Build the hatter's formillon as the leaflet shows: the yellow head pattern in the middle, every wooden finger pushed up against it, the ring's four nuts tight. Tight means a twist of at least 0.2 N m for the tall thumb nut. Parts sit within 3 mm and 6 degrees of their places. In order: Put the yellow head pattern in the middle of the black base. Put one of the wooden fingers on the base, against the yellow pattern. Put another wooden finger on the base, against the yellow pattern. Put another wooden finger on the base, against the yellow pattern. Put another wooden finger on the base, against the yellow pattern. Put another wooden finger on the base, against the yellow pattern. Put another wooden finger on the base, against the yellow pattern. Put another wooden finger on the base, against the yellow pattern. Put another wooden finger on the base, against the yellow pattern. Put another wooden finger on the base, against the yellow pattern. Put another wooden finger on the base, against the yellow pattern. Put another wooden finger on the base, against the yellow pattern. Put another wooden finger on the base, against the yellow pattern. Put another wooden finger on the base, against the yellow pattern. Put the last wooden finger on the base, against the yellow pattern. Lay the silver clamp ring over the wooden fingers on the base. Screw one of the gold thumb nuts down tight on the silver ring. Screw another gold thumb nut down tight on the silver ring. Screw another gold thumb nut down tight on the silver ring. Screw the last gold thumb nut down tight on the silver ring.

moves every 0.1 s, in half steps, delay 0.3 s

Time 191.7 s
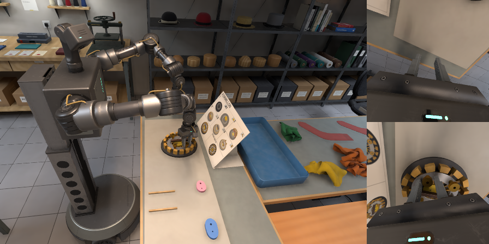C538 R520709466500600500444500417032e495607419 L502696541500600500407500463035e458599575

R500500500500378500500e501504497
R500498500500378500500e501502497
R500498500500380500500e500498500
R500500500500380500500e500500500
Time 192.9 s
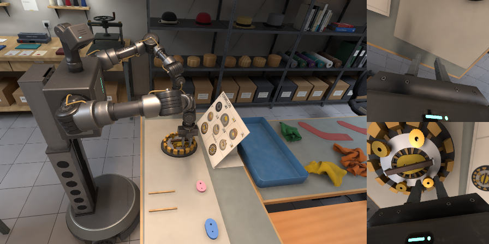C538 R520709466500600500587500550032e495607419 L502696541500600500407500463035e458599575

R499500498501614502500
R500500500501622502500
R500500500500620500492
R499500498500620500500
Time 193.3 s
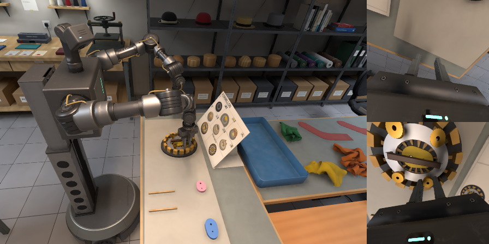C538 R521709466500600500593500537024e496610417 L502696541500600500407500463035e458599575

R499500498500620500500
R499500498500622500500e501510497
R499500498500620500500
R497500499500622500500e500500500
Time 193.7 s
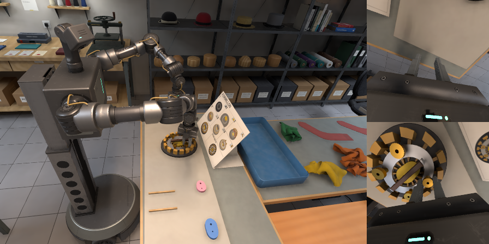C538 R521709466500600500587500450024e497616415 L502696541500600500407500463035e458599575

R497500499500620500500e500500500
R497500499500620500500e500498500
R497500499500620500500e500498500
R497500499500620500500e500500500
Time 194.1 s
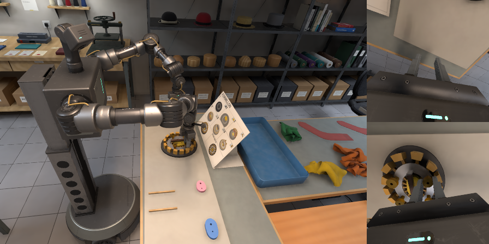C538 R521709466500600500514500401024e497617415 L502696541500600500407500463035e458599575

R498500501500620500500e500498500
R498500501500622500500e500498500
R498500501500620500500e500496500
R498500501500620500500e500498500
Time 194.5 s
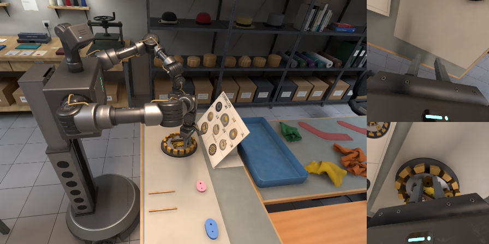C538 R521709466500600500424500435024e497617415 L502696541500600500407500463035e458599575

R498500501500618500500e501504497
R498500501500620500500e500500500
R498500501500622500500e500500500
R500500500500620500500e500500500
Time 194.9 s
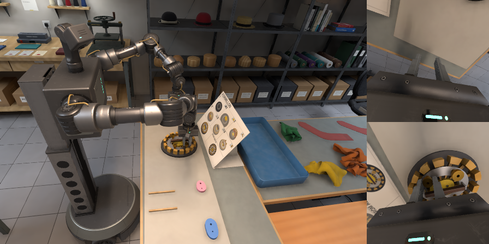C538 R521709466500600500400500507024e497617415 L502696541500600500407500463035e458599575

R500500500502622499500
R500500500502612499500e501516493
R500500500500570500500
R500500500500526500500
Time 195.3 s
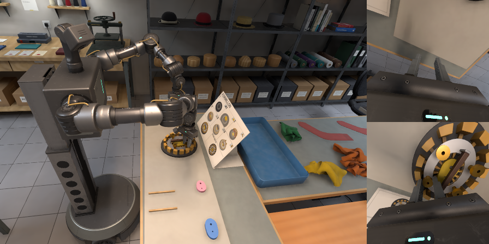C538 R521709466500600500444500583024e497618415 L502696541500600500407500463035e458599575

hold
hold
hold
R500500500500450500510
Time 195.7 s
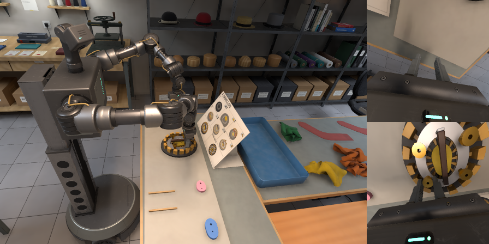C538 R521709466500600500483500599024e497619415 L502696541500600500407500463035e458599575

R500500500500402500508
R500500500500384500500
R499500498500382500500e496468511
R497498499500382500500
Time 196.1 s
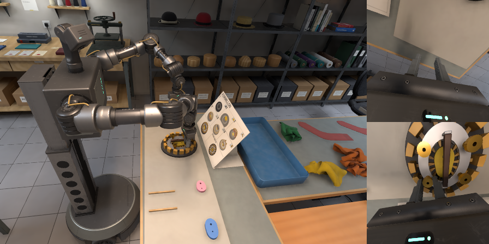C538 R521709466500600500451500587034e497617415 L502696541500600500407500463035e458599575

R498498501500380500500
R500500500500382500500
R500500500500382500500
R500500500500382500500
